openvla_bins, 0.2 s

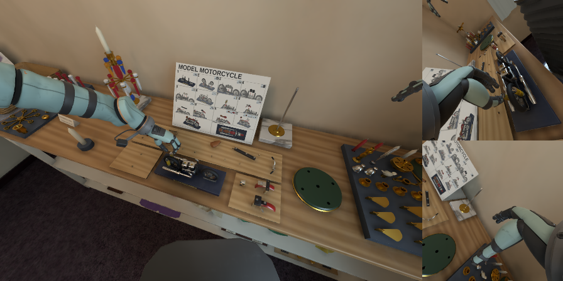R 443 -63 326, -1 63 78, -3 -78 63, 81, tips 13 -10 103, 18 89 104, 3 90 105. L -152 34 565, 3 60 80, -100 -2 5, 17, tips 13 -25 104, 21 -54 105, 6 -54 105. Base. Head -2 44. Camera 1363, 0 -62 -78

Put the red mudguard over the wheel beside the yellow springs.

128 128 128 128 128 128 255 128 128 128 128 128 128 128 128 128 135 129 126 128 123 123 53 128 128 128 128 128 128 128 128 128 128 128 128 128 128
